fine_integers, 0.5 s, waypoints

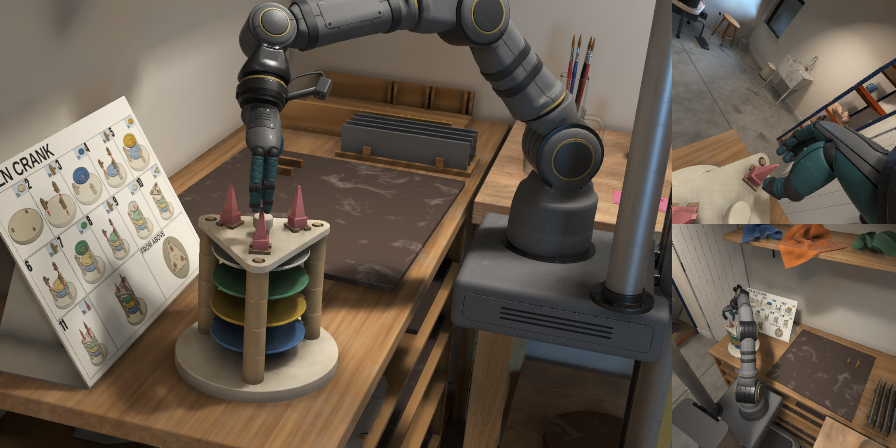R 393 405 1116, -2 7 -100, -26 96 7, 32, tips 12 17 104, 18 62 105, 4 61 106. Base. Camera -5 1542 1589, 24 -89 -39, -96 -28 6
39311,40533,111611,4143,-31035,-1067,3162,1234,1735,10434,1783,6183,10547,369,6132,10554,0,0,0

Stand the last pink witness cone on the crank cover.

42389,30043,115540,4134,-31013,-1055,5616,1232,453,10435,1784,7351,10549,368,7329,10557,16,-6,1
